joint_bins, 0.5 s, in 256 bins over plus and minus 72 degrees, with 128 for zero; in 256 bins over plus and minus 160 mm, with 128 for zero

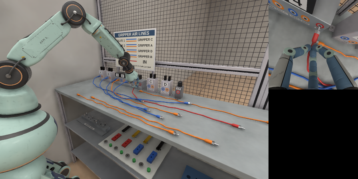R joints 21 37 94 46 20 35, 617 -184 55, 50 3 -86, -6 -100 -8, 1, tips 0 -14 147, 7 1 149, -4 2 148. Torso joints 286. Base. Camera -127 -748 366, 74 58 -34, 61 -79 -2

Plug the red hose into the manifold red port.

128 129 126 126 128 130 16 128 128 128 128 128 128 128 128 128 128 128 128 128
